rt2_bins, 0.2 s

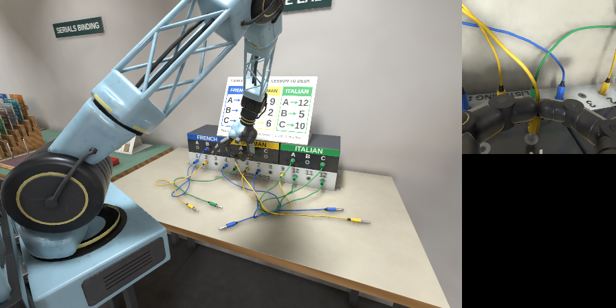R 700 190 117, -1 36 -93, -39 86 33, 0, tips 0 -13 159, 30 95 176, 0 8 160, -30 102 174. Base. Camera 6 -466 501, 66 66 -36, 70 -72 -2

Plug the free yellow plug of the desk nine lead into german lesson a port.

0 128 128 128 128 128 128 255 128 129 128 128 128 128 128 128 128 128 128 128 128 128 128
